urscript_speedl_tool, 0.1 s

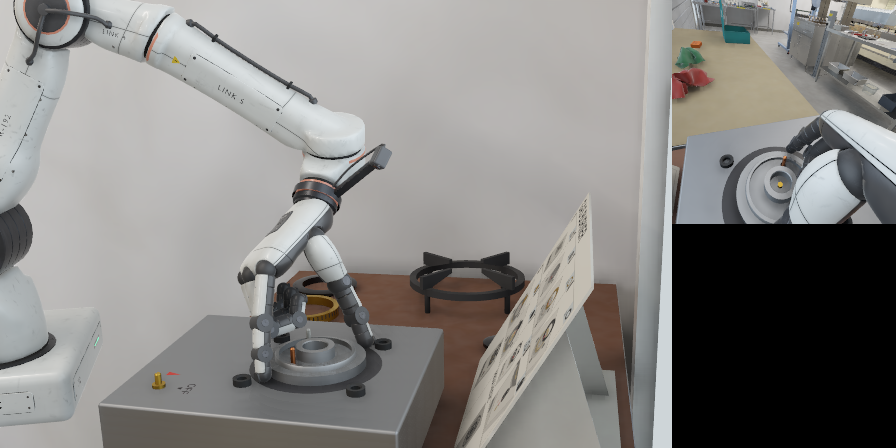R -44 394 962, 25 91 -34, -82 1 -57, 89, tips 22 -9 177, 21 142 178, 9 62 105, -14 57 93, -30 56 83. Base. Camera 514, -1 24 97, 100 4 0

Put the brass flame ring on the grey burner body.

speedl(in_tool([0.034, -0.001, -0.072, 0.00, 0.00, 0.00]), a=5)
rq_move(85)
set_thumb([0.000, 0.000, 0.000])
set_index([0.000, 0.000, 0.000])
set_middle([0.000, 0.000, 0.000])
set_ring([0.000, 0.000, 0.000])
set_little([0.000, 0.000, 0.000])
set_base([0.000, 0.000, 0.00])
